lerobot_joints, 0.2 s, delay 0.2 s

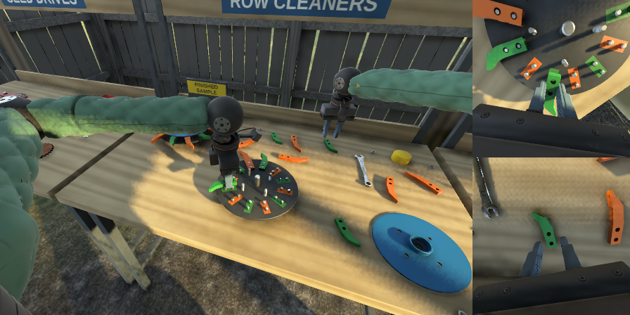R joints 100 25 -109 75 -78 78 33, 939 -99 52, 0 0 -100, -26 97 0, 32. L joints 84 56 -84 134 88 -93 18, 555 191 71, 0 0 -100, -87 -50 0, 19. Torso joints 594. Base. Camera 146 29 514, 74 24 -63, 31 -95 0
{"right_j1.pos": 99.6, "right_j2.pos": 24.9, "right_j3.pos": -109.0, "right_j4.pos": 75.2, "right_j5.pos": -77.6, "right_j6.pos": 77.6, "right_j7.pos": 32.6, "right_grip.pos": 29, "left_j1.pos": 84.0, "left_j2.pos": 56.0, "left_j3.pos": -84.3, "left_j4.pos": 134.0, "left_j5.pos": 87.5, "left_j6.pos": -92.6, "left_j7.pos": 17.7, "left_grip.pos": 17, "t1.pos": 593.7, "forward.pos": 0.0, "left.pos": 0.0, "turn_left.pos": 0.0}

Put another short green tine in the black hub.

{"right_j1.pos": 99.2, "right_j2.pos": 24.9, "right_j3.pos": -109.1, "right_j4.pos": 74.9, "right_j5.pos": -78.0, "right_j6.pos": 77.0, "right_j7.pos": 31.8, "right_grip.pos": 29, "left_j1.pos": 84.0, "left_j2.pos": 56.0, "left_j3.pos": -84.3, "left_j4.pos": 134.0, "left_j5.pos": 87.5, "left_j6.pos": -92.6, "left_j7.pos": 17.7, "left_grip.pos": 0, "t1.pos": 593.7, "forward.pos": 0.0, "left.pos": 0.0, "turn_left.pos": 0.0}
